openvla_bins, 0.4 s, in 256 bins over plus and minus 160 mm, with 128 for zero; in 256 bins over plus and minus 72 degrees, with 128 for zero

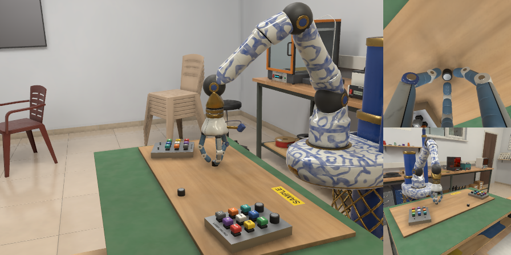R 81 107 1254, 3 97 26, -74 19 -64, 28, tips 0 -22 146, 19 11 146, -19 11 146. Base. Camera 462, -4 -97 -25

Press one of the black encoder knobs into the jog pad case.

128 132 129 128 128 128 50 128 130 128 127 128 128 129 127 128 128 128 128
